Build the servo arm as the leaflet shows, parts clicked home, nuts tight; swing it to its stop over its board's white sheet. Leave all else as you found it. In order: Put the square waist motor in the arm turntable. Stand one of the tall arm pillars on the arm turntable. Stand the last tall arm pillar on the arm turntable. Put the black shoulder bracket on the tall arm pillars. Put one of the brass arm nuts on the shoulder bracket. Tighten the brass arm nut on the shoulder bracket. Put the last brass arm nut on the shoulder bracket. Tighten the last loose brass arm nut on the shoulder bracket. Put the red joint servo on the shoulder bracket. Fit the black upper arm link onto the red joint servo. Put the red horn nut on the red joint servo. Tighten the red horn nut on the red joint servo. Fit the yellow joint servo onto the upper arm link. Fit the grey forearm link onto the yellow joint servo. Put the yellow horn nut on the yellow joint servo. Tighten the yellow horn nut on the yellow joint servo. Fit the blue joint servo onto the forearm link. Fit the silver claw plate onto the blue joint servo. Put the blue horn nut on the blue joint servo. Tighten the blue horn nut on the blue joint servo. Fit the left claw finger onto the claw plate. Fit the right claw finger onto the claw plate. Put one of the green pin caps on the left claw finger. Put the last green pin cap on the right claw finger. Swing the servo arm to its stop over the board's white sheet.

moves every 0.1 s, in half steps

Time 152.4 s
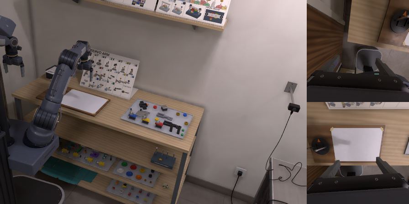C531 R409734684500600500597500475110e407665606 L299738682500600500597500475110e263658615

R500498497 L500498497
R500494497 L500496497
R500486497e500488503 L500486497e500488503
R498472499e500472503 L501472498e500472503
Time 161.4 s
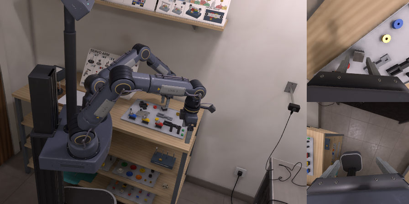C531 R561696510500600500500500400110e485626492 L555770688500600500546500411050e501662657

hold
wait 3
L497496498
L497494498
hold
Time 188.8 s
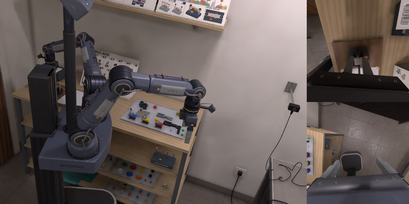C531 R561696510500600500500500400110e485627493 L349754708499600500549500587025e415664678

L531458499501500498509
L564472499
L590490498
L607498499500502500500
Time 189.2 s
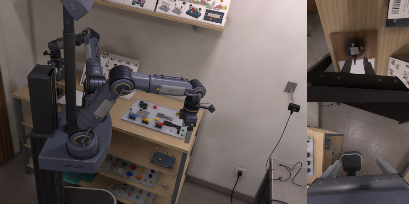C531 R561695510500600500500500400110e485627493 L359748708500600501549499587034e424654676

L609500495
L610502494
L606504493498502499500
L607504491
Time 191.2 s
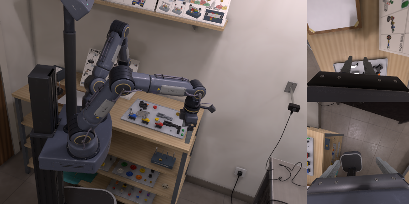C531 R561696510500600500500500400110e485626493 L477754687500600500553500585034e469629646

L598504457
L599504453
L595504452
L594504449500502497500
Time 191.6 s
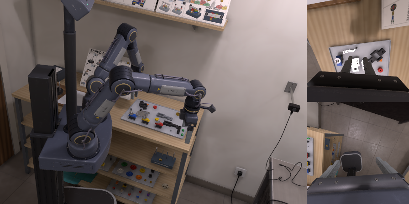C531 R561696510500600500500500400110e485626492 L501755675499600500554500584034e480630639

L596504447
L595504445
L593504445500502500500
L592504442
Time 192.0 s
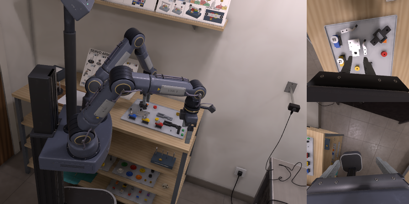C531 R561696510500600500500500400110e485626492 L522757664499600500555500584034e491634631

L592504439
L590504438
L589506437
L586506437
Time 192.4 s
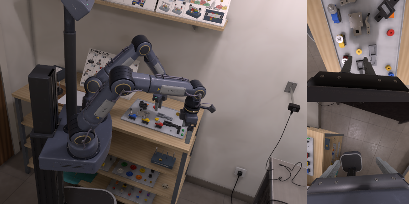C531 R561696510500600500500500400110e485626492 L542758650499600500555500584034e502639620

L585504434500502500500
L584504433
L582504432500502497500
L582504429500502497500
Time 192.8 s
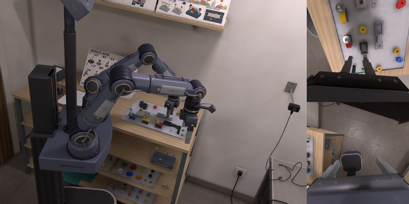C531 R561696510500600500500500400110e485626492 L561759636499600500556500583034e510647610

L578506431
L564514443
L544520458
L520518480
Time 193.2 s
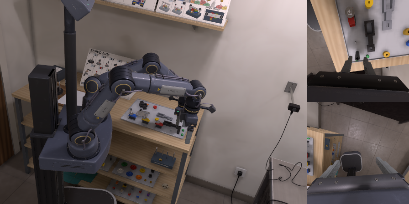C531 R561696510500600500500500400110e485626492 L575762623499600500556500583034e516656603

L505512494
L499506502
hold
L497498500500502500500
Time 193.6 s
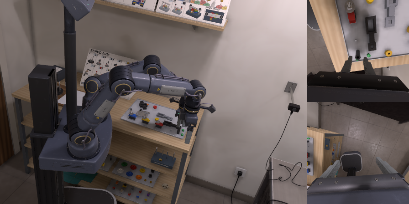C531 R561696510500600500500500400110e485626492 L576764622500600500556500583034e517657603

hold
L498502499
L497520500
L499536502
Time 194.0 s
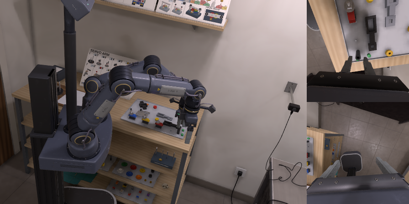C531 R561696510500600500500500400110e485626492 L576765622500600500557500582034e517658603

L499532502
L499516502
hold
L498500499
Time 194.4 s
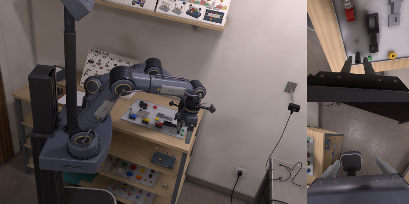C531 R561696510500600500500500400110e485626492 L576771623500600500557500582034e519661603

L498498499500500500474
hold
L497498500
hold
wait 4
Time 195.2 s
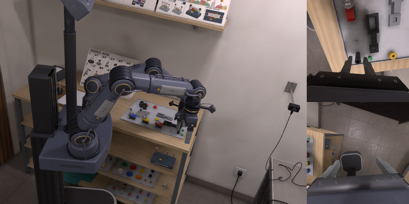C531 R561696510500600500500500400110e485626492 L576771622500600500557500582034e519661603

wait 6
L497500500
hold
hold
L496482502
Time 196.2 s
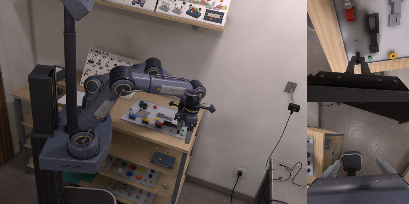C531 R561696510500600500500500400110e485626492 L576771622500600500557500582017e519661603

L495464504
L490454510
L480458523
L463470545
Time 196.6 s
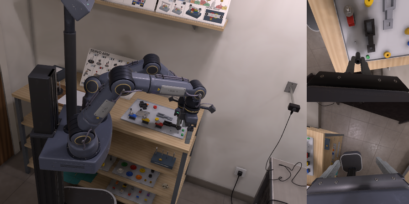C531 R561696510500600500500500400110e485626492 L574763625500600500557500582016e516655604

L445480566500498500500
L434488576
L428488578
L426488577
